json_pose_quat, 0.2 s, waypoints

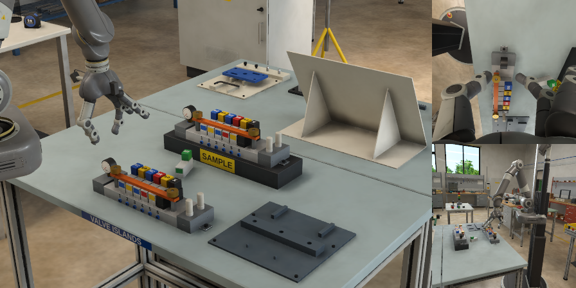R 384 162 171, 3 1 -100, 92 39 3, 49, tips 0 -37 176, 30 123 158, 0 35 178, -30 124 158. Base. Camera -142 -1549 938, 41 81 -42, 89 -46 -2
{"arm": {"position": [0.384, 0.162, 0.171], "rotation": [0.008, 0.551, 0.835, 0.010], "gripper": 0.049, "thumb": [0.000, -0.037, 0.176], "index": [0.030, 0.123, 0.158], "middle": [0.000, 0.035, 0.178], "ring": [-0.030, 0.124, 0.158]}, "base": [0.000, 0.000, 0.000]}

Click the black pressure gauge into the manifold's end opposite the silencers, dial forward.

{"arm": {"position": [0.385, 0.162, 0.189], "rotation": [0.002, 0.554, 0.832, 0.001], "index": [0.030, 0.124, 0.158], "ring": [-0.030, 0.124, 0.157]}}
